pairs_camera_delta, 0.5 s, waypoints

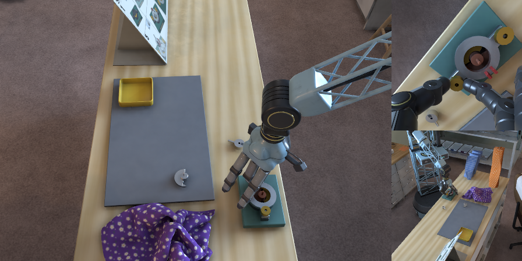R 175 114 1023, -2 60 80, -75 52 -41, 19, tips 0 -22 175, 30 103 174, 0 20 177, -30 98 176. Camera 952, 2 -60 -80

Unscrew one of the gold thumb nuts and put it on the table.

position x=+0 y=-2 z=-3 rotation rx=+0.2 ry=-7.6 rz=-10.1 grip=-14 thumb thumb_x=+0 thumb_y=+8 thumb_z=-3 index index_x=+0 index_y=+5 index_z=-3 middle middle_x=+0 middle_y=-14 middle_z=-5 ring ring_x=+0 ring_y=+0 ring_z=+0
